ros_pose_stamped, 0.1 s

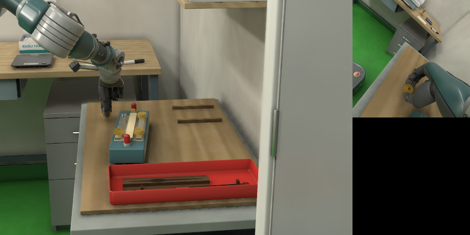R 389 -13 44, 0 0 -100, 0 100 0, 18, tips 15 28 124, 24 60 126, 6 61 125, -10 41 59, -21 40 53. Base. Camera 415 -1785 623, 10 94 -32, 99 -11 0
pose: {position: {x: 0.3894, y: -0.0134, z: 0.0436}, orientation: {x: 0.000, y: 1.000, z: 0.002, w: 0.002}}
gripper: {position: 0.0179}
thumb: {thumb_x: 0.0148, thumb_y: 0.0277, thumb_z: 0.1242}
index: {index_x: 0.0243, index_y: 0.0604, index_z: 0.1256}
middle: {middle_x: 0.0064, middle_y: 0.0609, middle_z: 0.1251}
ring: {ring_x: -0.0098, ring_y: 0.0407, ring_z: 0.0586}
little: {little_x: -0.0214, little_y: 0.0403, little_z: 0.0535}
base: {forward: 0.0000, left: 0.0000, turn_left: 0.000}

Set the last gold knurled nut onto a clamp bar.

pose: {position: {x: 0.3896, y: -0.0138, z: 0.0532}, orientation: {x: 0.000, y: 1.000, z: 0.002, w: 0.002}}
gripper: {position: 0.0033}
thumb: {thumb_x: 0.0157, thumb_y: 0.0387, thumb_z: 0.1216}
index: {index_x: 0.0228, index_y: 0.0540, index_z: 0.1237}
middle: {middle_x: 0.0062, middle_y: 0.0570, middle_z: 0.1236}
ring: {ring_x: -0.0099, ring_y: 0.0411, ring_z: 0.0580}
little: {little_x: -0.0213, little_y: 0.0411, little_z: 0.0520}
base: {forward: 0.0000, left: 0.0001, turn_left: 0.000}
